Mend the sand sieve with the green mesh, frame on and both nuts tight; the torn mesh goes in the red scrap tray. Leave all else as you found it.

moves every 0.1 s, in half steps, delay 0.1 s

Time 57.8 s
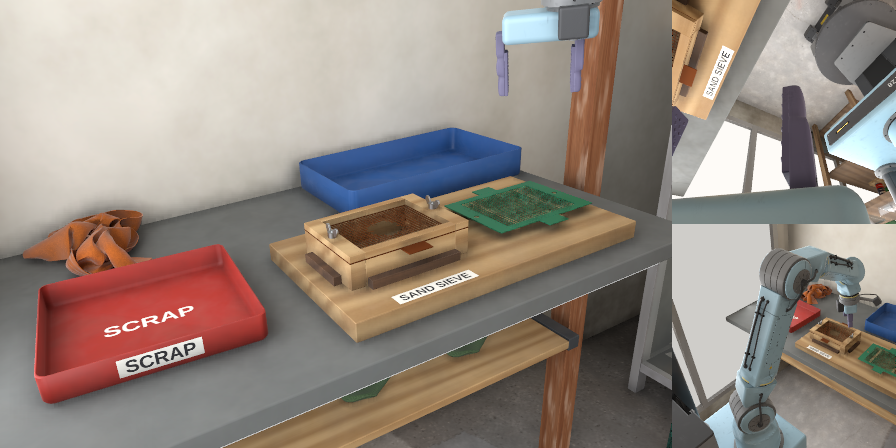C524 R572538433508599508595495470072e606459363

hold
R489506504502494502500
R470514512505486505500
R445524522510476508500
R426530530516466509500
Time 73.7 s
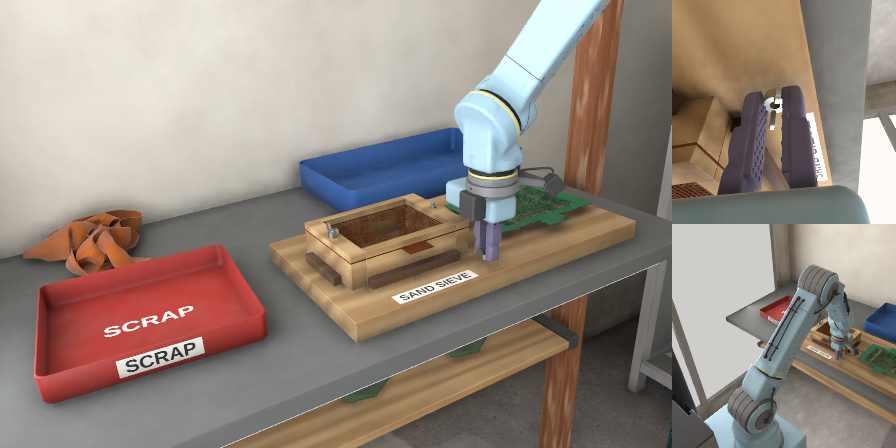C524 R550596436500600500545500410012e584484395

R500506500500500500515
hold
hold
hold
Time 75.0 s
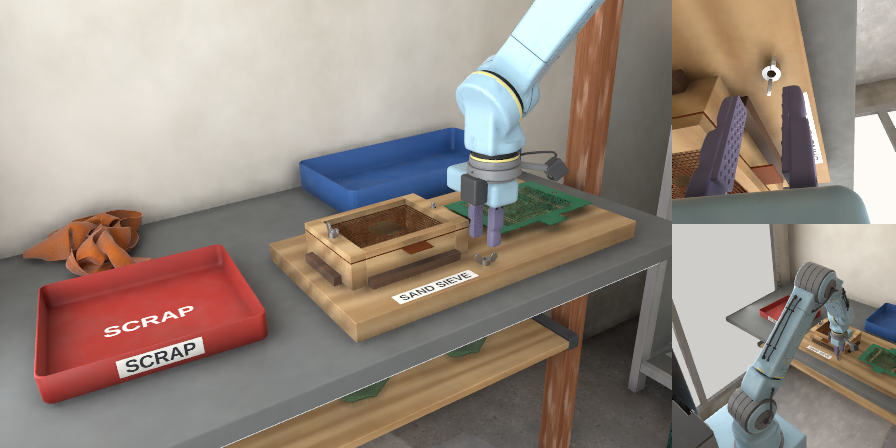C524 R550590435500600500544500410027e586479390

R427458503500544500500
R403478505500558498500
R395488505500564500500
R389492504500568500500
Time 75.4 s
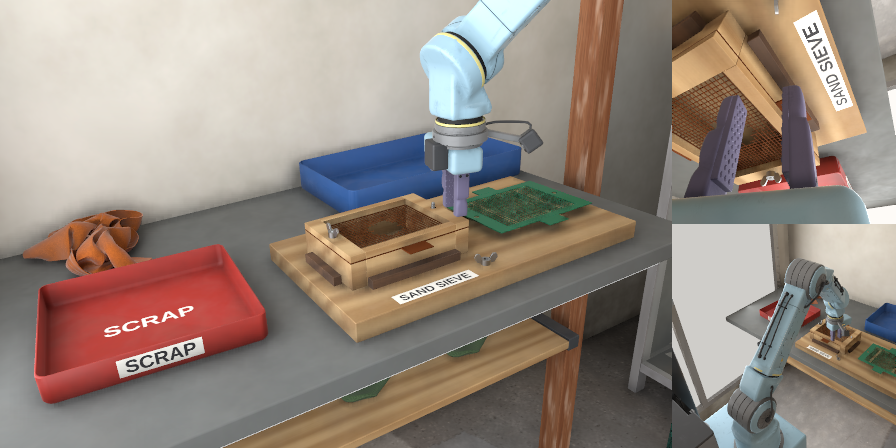C524 R539578436500600500522500402027e579478386

R391492504500568500500
R387492506500568500500e415550489
R389494506500568500500
R399496504500562500500
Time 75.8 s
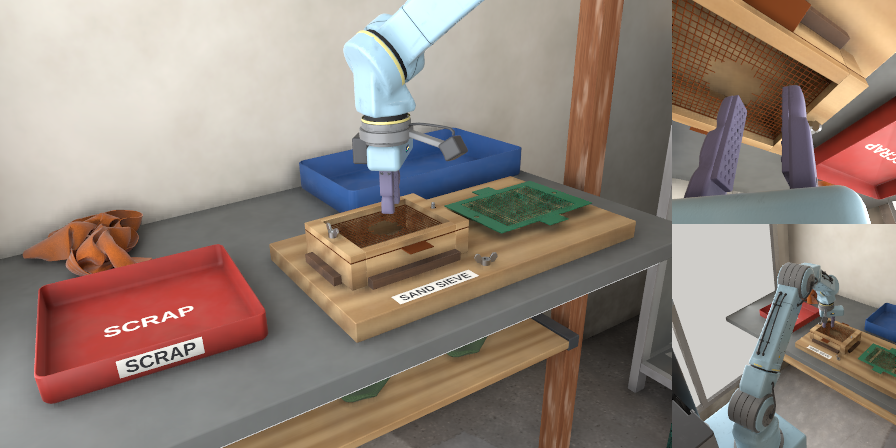C524 R515576437500600500471500404027e562488384

R418500505500552500500
R446512504500534500500
R474524501500516500500
R492518501
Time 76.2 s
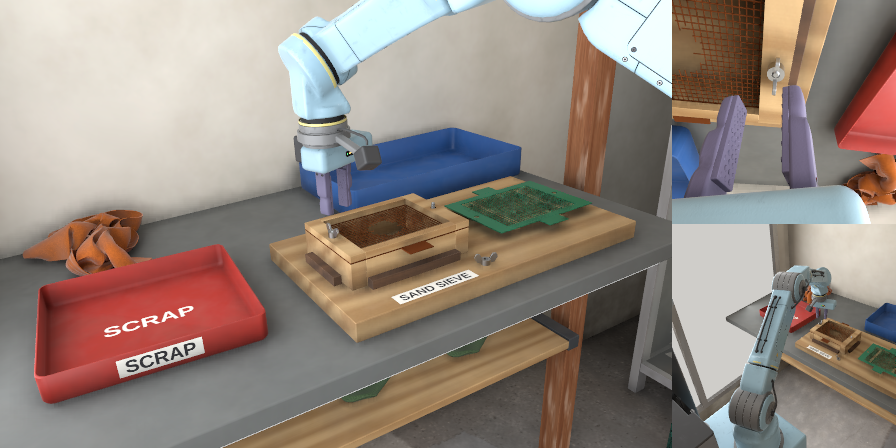C524 R494576439500600500433500426027e549499383

hold
hold
hold
R505514503
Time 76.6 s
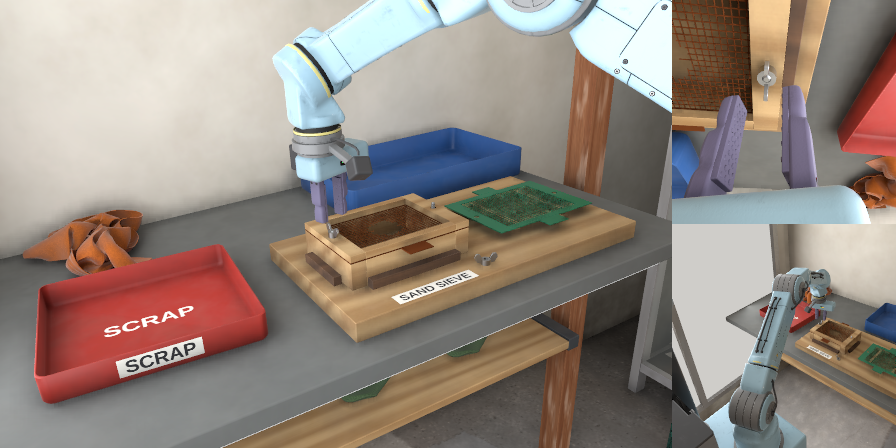C524 R493579439500600500431500427027e547501384

R507528505
R505534505
R502530502500500500496
R502516502
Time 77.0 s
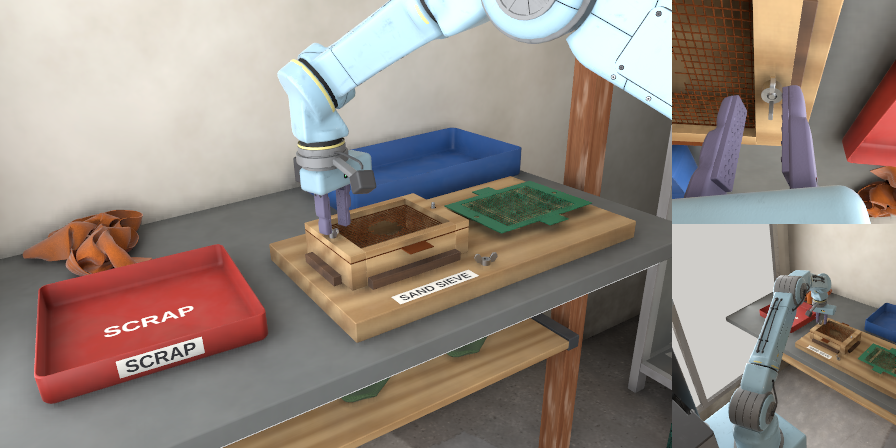C524 R494584440500600500431500427027e547503385

R503506504
hold
hold
R502500502502500500477
hold
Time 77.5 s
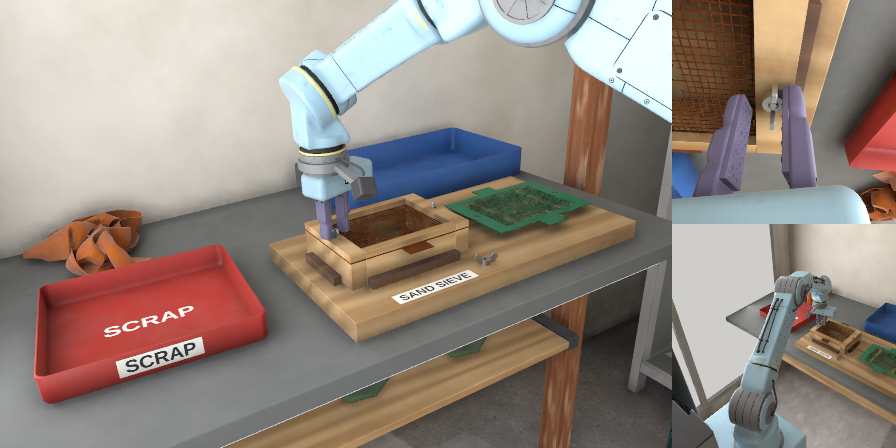C524 R494586440500600500431500427023e547503386

hold
hold
hold
hold
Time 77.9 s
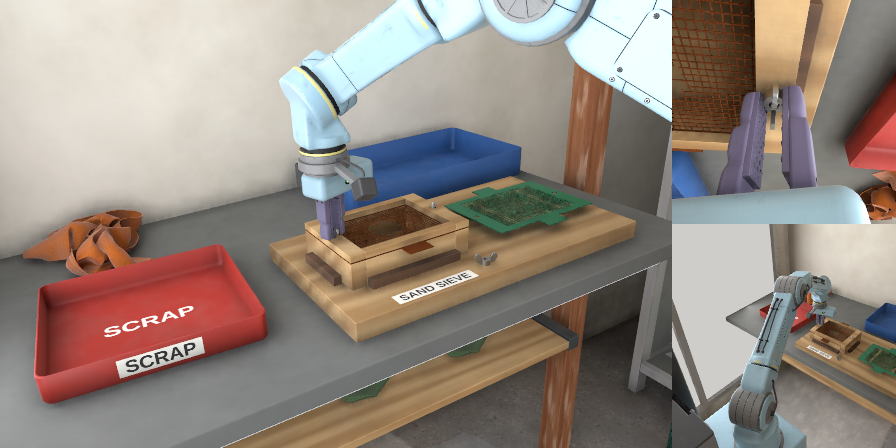C524 R494586440500600500431500427012e547503385

hold
hold
R502500502500478500500
R504500501500454500500
R506500499500432500500
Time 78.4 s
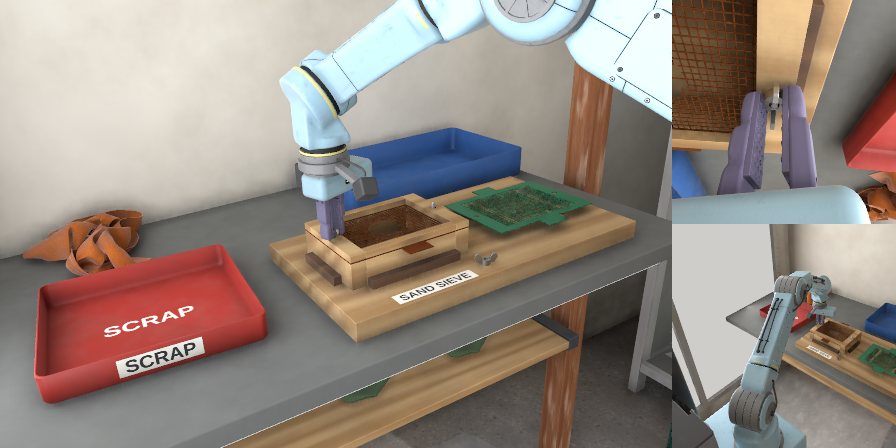C524 R494586440500600500436500423012e547503386

R508500499500416500500
R508500501500414500500
R506500501500422500500
R507500503500444500500
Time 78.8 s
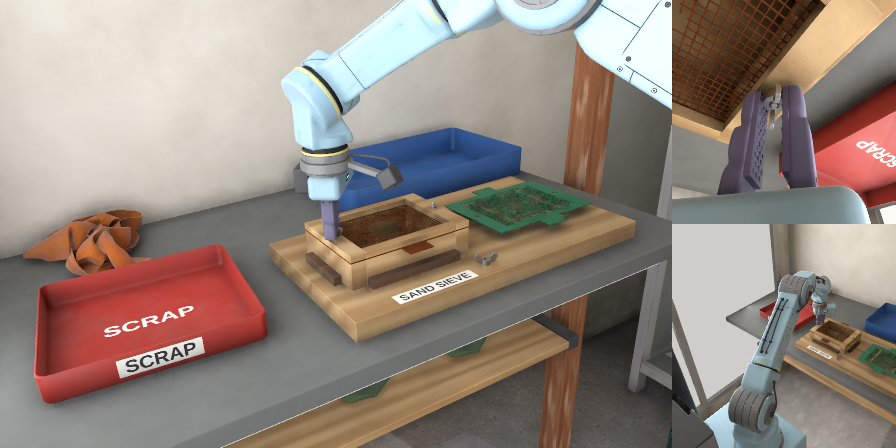C524 R495585439500600500486500401012e551502389

R505500503500470500531
R504500501500486500500
R502500500
hold
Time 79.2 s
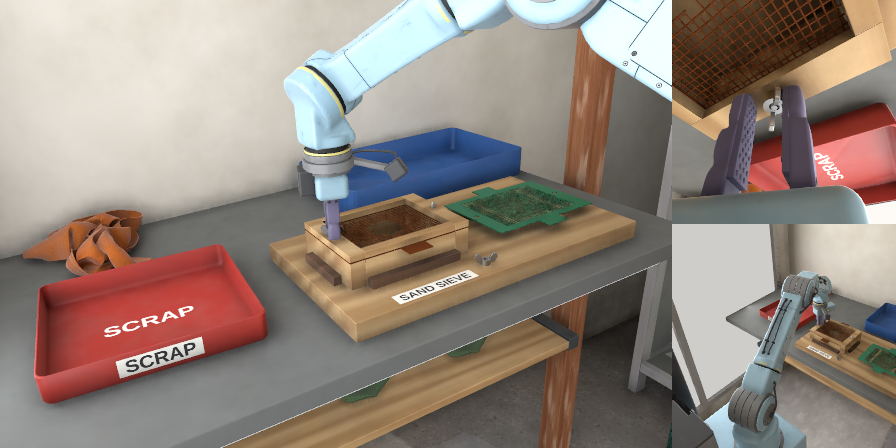C524 R496585440500600500515500401026e553502390

hold
hold
R500492498
R502488498
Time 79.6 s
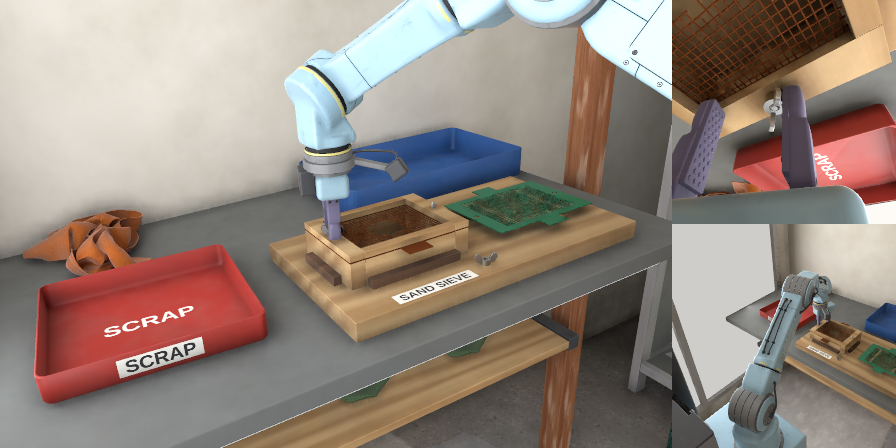C524 R496585439500600500515500401043e553502390

R515490505
R530496517500498500500
R522496531500496500500
R501498540500496500500
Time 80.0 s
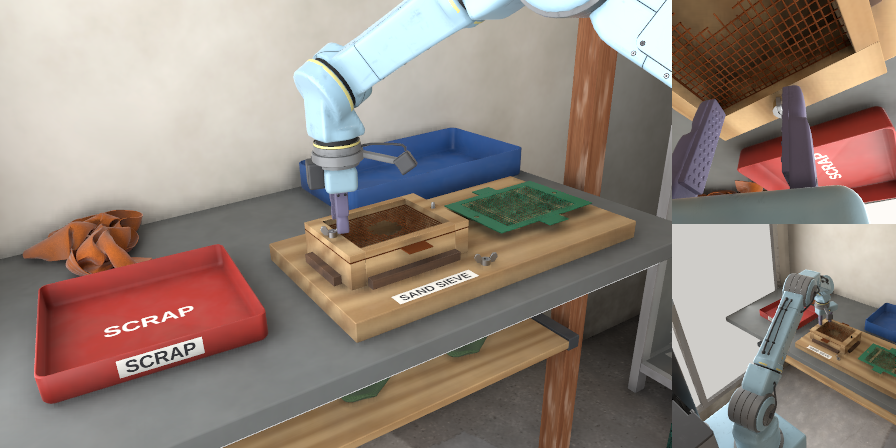C524 R500583442500600500516500401043e555500391

R474500533500496500500
R459500518
R454500492500496500500
R459500475
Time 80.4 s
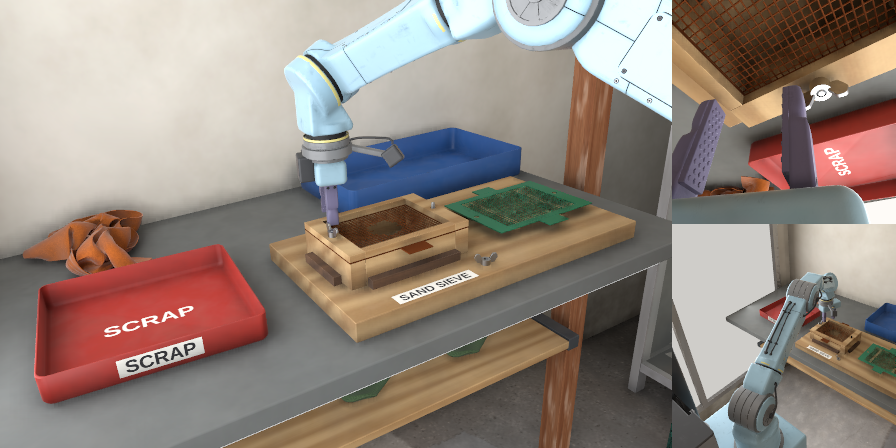C524 R494583447500600500518500402043e552507394

R481500463500496500500
R503500459
R527498469500498500500
R542498484500496500500
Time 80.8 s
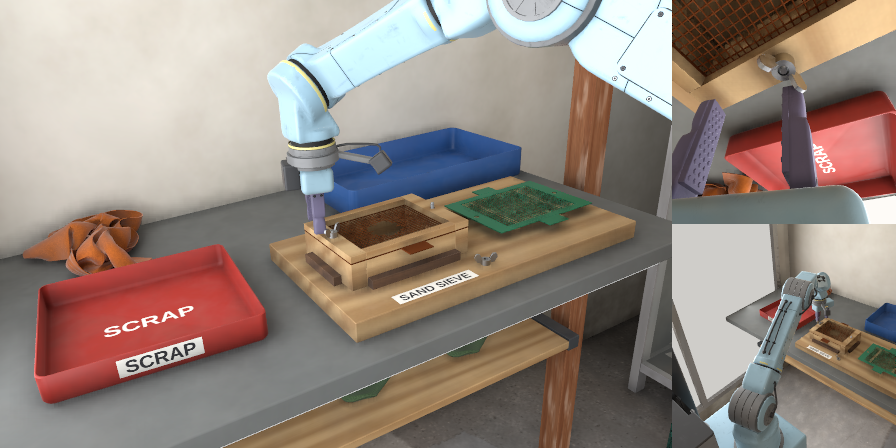C524 R491583439500600500521500402043e550506391

R544500508500496500500
R539500525
R519500539500496500500
R497500539
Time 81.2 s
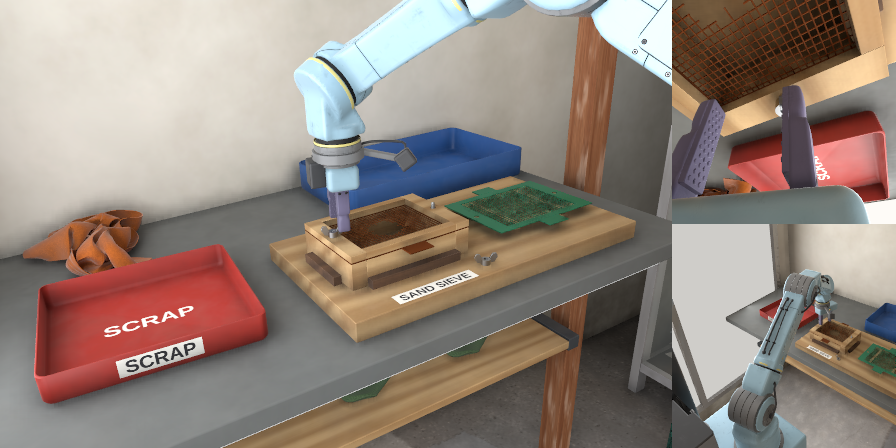C524 R500583442500600500523500403043e556500391

R473502531500496500500
R458500516
R453500490500496500500
R462500472500496500500
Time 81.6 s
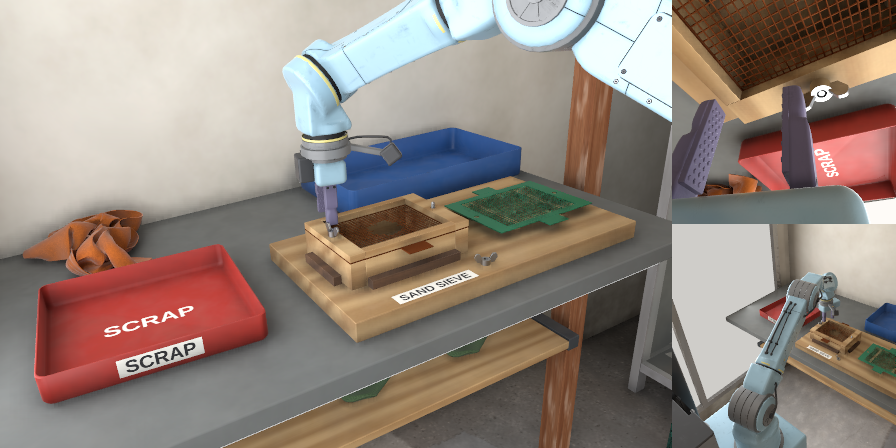C524 R494583447500600500526500403043e553507394

R483500460
R505498460500498500500
R529498470500496500500
R542500486500496500500
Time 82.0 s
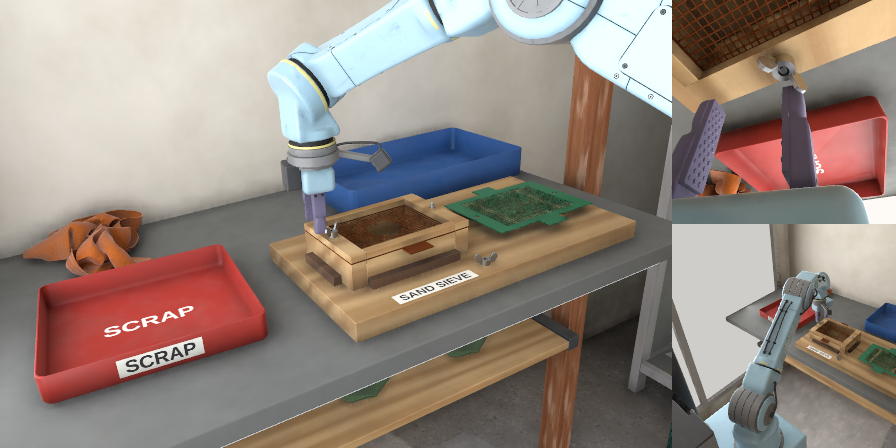C524 R491583439500600500529500404043e551505391

R545500510500496500500
R538500530
R516500542500496500500
R493500540
